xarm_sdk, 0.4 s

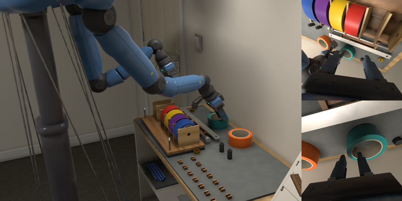R 665 10 74, 48 -1 -88, 3 100 0, 32. L 488 136 216, 33 -33 -88, 3 94 -34, 66. Base. Camera -152 -1403 814, 29 88 -37, 94 -33 -7
right.set_servo_cartesian([664.8, 10.5, 74.4, 179.7, 28.4, 178.2])
right.set_gripper_position(289)
left.set_servo_cartesian([488.1, 135.5, 216.5, -158.9, 18.8, -174.8])
left.set_gripper_position(593)
base.move(0.0, 0.0, 0.0)

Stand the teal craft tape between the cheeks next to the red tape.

right.set_servo_cartesian([665.3, 10.8, 45.0, 180.3, 28.5, 178.5])
left.set_servo_cartesian([488.2, 135.5, 216.5, -158.9, 18.8, -174.8])
base.move(0.0, -0.1, 0.0)
